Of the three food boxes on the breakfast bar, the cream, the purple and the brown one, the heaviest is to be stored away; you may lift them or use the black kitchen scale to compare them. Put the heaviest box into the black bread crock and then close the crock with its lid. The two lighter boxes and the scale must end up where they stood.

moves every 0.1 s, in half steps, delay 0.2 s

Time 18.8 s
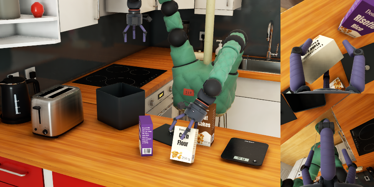C519 R497594753500600500410500543102e531514832 L547668609445581479425464556088e618587695

L502496501500500500465
hold
hold
hold
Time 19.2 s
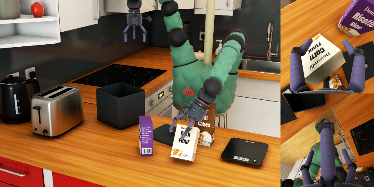C519 R497594753500600500410500543102e531514832 L548668610446582480425464556088e618587695

hold
hold
hold
hold
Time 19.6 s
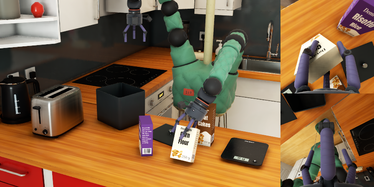C519 R497594753500600500410500543102e531514832 L548667610446581480425464556059e618587695

L503496503
L503478503502500501490
L501458503
L502440501
L501440503
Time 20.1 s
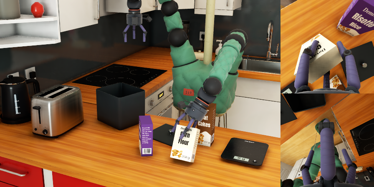C519 R497594753500600500410500543102e531514832 L548665610446582481425463555059e619585696

L502458505
hold
hold
hold
